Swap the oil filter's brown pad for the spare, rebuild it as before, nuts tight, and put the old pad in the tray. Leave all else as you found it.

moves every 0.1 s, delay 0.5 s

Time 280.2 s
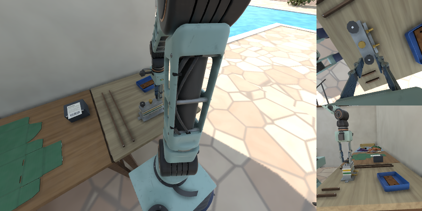C550 R497619370500600500450500587043e509501297

hold
R500500500500503500481
R500500500500509500500
R500500500500529500500
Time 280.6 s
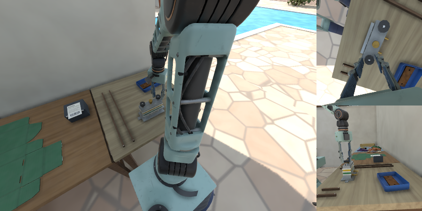C550 R497619370500600500405500531043e512501297

R500500500500548500500
R500500500500556500500
R500500500499557500500
R500500500499558500492
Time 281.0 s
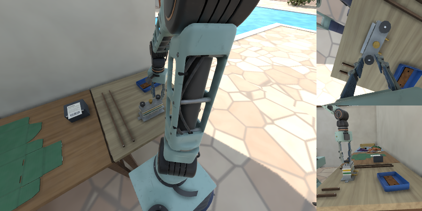C550 R497619370500600500405500531043e512501297

R500500500500558500500
R500500500500559500500
R500500500499558500500
R500500500499559500500
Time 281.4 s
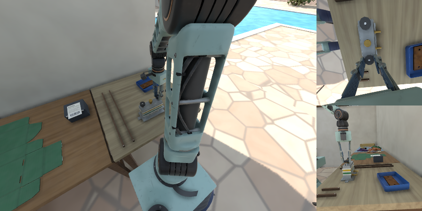C550 R497619370500600500441500581031e511501297

R500500500499559500500
R500500499499558500500
R500500499499558500500
R500500499499558500500
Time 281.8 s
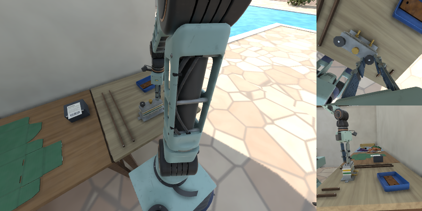C550 R497619370500600500525500597031e509501297

R500500499499558500500
R500500499499559500500
R500500499499558500500
R500500500499558500500
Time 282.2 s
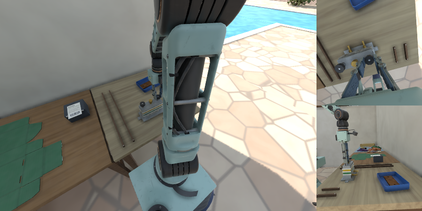C550 R497619370500600500591500541031e508501297

R500500500499558500500
R500500500499559500500
R500500500499558500500
R500500500499559500500
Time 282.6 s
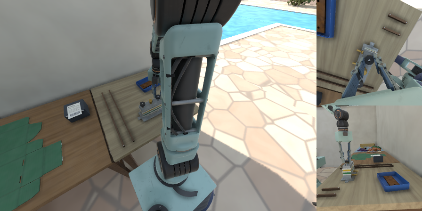C550 R497619370500600500589500455031e506501297

R500500500499558501500
R500500500499559501500
R500500500499555501500
R500500500499534501500
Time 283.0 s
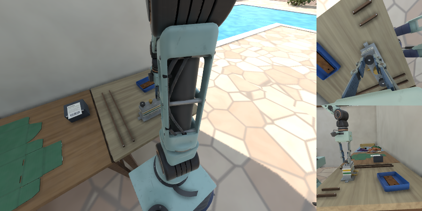C550 R497619370500600501523501403031e505501296

R500500500499512501500
hold
hold
R500500500500497501512
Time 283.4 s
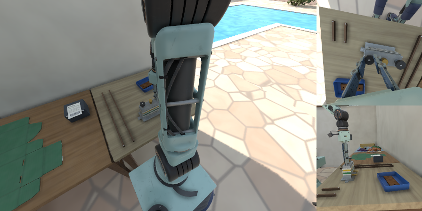C550 R497619370501600501439501421031e503501296

R500500500500491501500
R500500500500472501500
R500500500500452500500
R500500500500444500500
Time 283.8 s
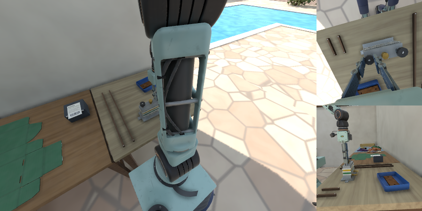C550 R497619370501600500418501443031e503501296

R500500500500442500500
R500500500500442500500
R500500500500440500500
R500500500500442501500
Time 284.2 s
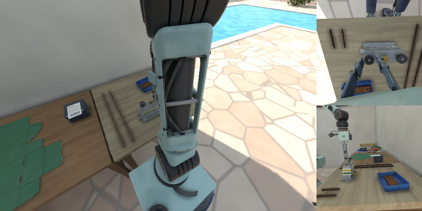C550 R497619370500600500431500427043e503501296

R500500500500441501500
R500500500500442500500
R500500500501443500500
R500500500501442500500
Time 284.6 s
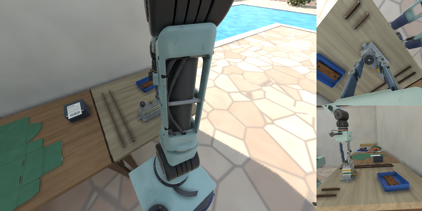C550 R497619370500600500522500402043e505501296

R500500500500442500500
R499500500500441500500
R500500500500441500500
R501500500501441500500
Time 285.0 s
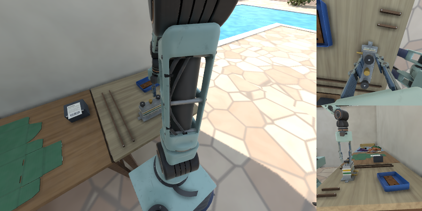C550 R497619370500600500590500456043e506501297

R500500500500442500500
R499500500500441500500
R500500500500443500500
R500500500501441500500
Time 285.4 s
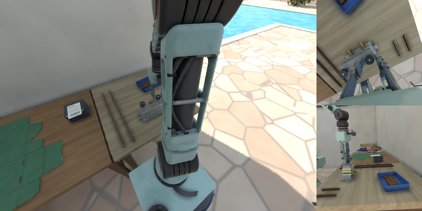C550 R497619370500600500595500530043e507501297

R500500500501442500500
R500500500500442500500
R500500500500442500500
R500500500500441500500
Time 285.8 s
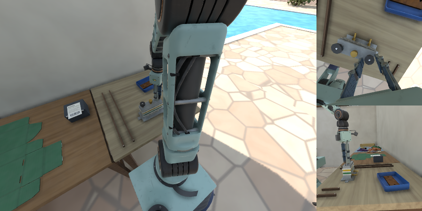C550 R497619370500600500525500597043e508501297

R500500500500446500500
R500500500500466500500
hold
R500500500500498501500
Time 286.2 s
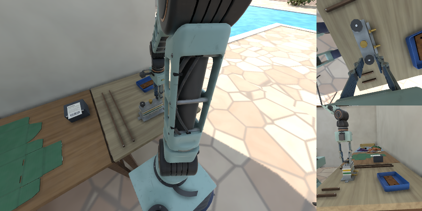C550 R497619370500600500441500581043e509501297

R500500500
hold
R500500500500501500481
R500500500500503500500
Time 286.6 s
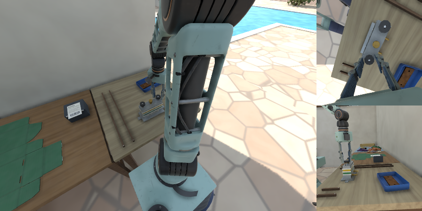C550 R497619370500600500405501530043e511501298

R500500500500509500500
R500500500500528499500
R500500500500548499500
R500500500500557500500
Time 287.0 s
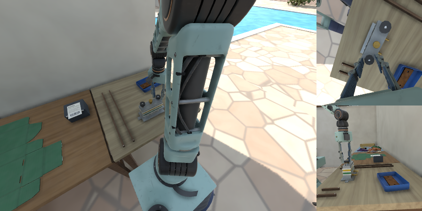C550 R497619370500600500404500530043e511501298

R500500500499558500500
R500500500499559500500
R500500500499559500500
R500500500499559500500
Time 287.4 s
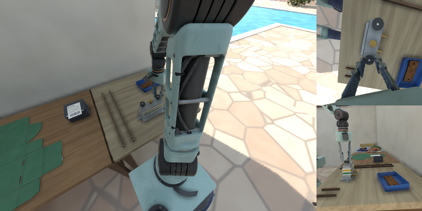C550 R497619370500600500418500557032e510501297

R500500500499559500500
R500500500499558500500
R500500500499559500500
R500500500499559501500e501501501
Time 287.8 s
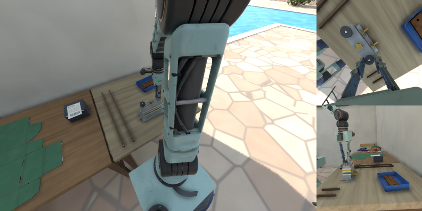C550 R497619370500600501481499598032e509501297

R500500499499558501500
R500500499499558501500
R500500499499559501500
R500500499500557501500
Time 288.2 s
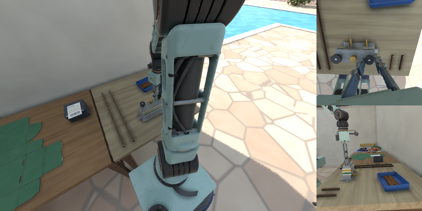C550 R497619370501600501572499569032e508501297

R500500499500559500500
R500500500500558500500
R500500500500559500500
R500500500500559500500
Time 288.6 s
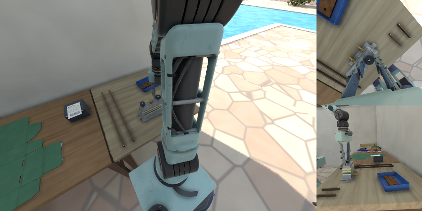C550 R497619370501600500599499487032e507501297

R500500500500559500500
R500500500500558500500
R500500500499558500500
R500500500499560500500
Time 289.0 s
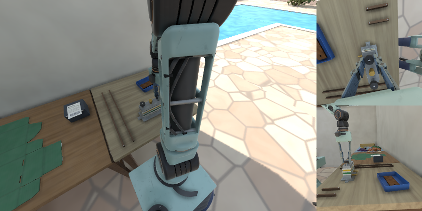C550 R497619370500600500554500416032e506501297

R500500500500555501500
R500500500500534501500
hold
R500500500499502500500
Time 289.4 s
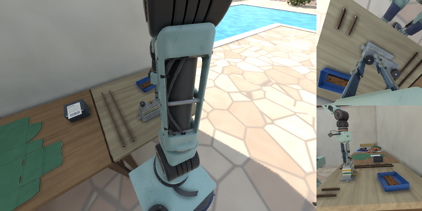C550 R497619370500600500479500402032e504501296

hold
hold
R500500500500497501511
R500500500500490501500
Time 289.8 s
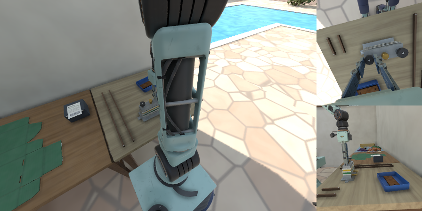C550 R497619370500600501418501443032e503501296

R500500500500471500500
R500500500500452500500
R500500500500445500500
R500500500501443500500
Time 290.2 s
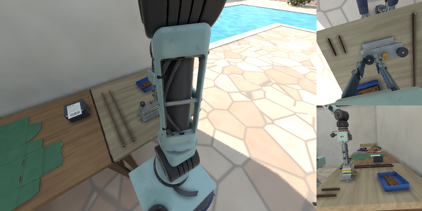C550 R497619370500600500418500443033e503502296

R500500500501441500500
R500500500500442500500
R500500500500442500500
R500500500500441500500
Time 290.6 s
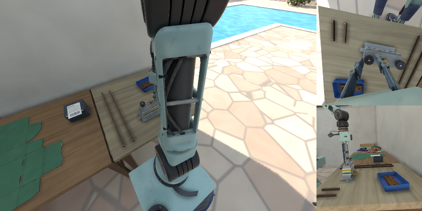C550 R497619370500600500457500410043e503501297

R500500500500442500500
R500500500500442500500
R500500500500443501500
R500500500500441501500
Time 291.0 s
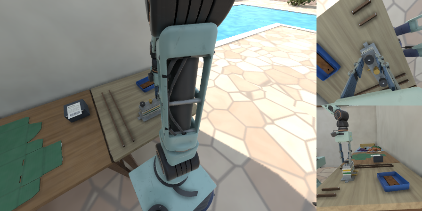C550 R497619370500600500543500410043e505501296

R500500500500442500500
R500500500501441500500
R500500500501442500500
R500500500500441500500
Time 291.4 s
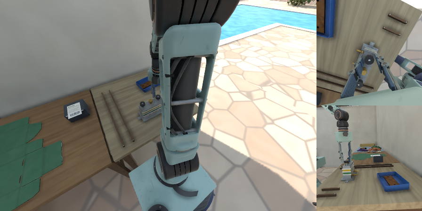C550 R497619370500600500597500476043e506501297

R500500500500441500500
R500500500500441500500
R500500500501441500500
R500500500501443500500
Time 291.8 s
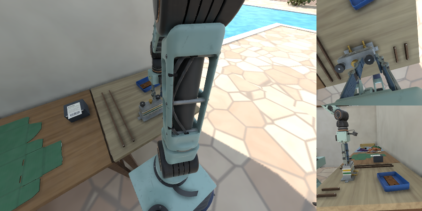C550 R497619370500600500580500560043e508501297

R500500500500441500500
R500500500500442500500
R500500500500442500500
R500500499501446500500
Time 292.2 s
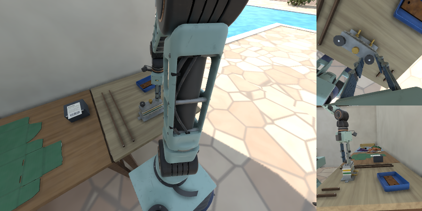C550 R497619370500600500503500600043e509501297

R500500500500468501500
R500500500500489500500
hold
hold
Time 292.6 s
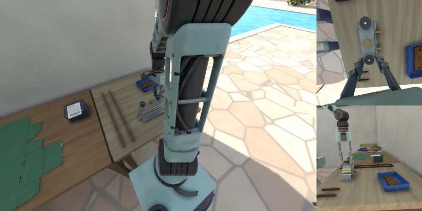C550 R497619370500600500424500565043e510501298

R500500500500504500481
R500500500500510500500
R500500500500529500500
R500500500500548500500
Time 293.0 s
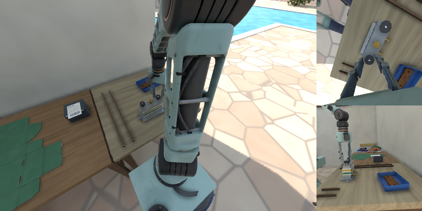C550 R497619370500600500404500529043e511501298

R500500500500556500500
R500500500499558500500
R500500500499559500500
R500500500499558500500
